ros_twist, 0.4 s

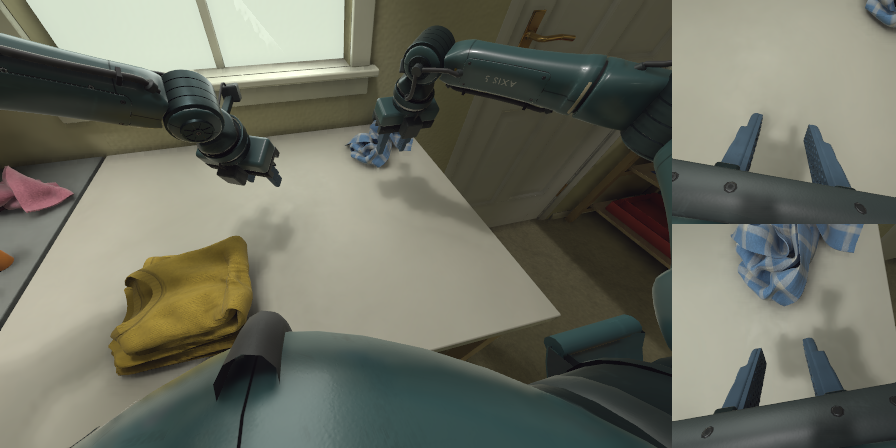R 579 -262 907, 34 0 -94, 0 -100 0, 40. L 527 24 912, 44 -24 -87, -47 -88 0, 45. Base. Head -14 49. Camera 105 -19 1228, 64 -16 -75, -24 -97 0

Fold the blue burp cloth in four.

right_twist: {linear: {x: 0.000, y: 0.000, z: 0.000}, angular: {x: 0.00, y: 0.00, z: 0.00}}
right_gripper: {position: 0.040}
left_twist: {linear: {x: 0.000, y: 0.000, z: 0.000}, angular: {x: 0.00, y: 0.00, z: 0.00}}
left_gripper: {position: 0.045}
cmd_vel: {linear: {x: 0.000, y: -0.049}, angular: {z: 0.000}}
head: {pan: 0.00, tilt: 0.00}
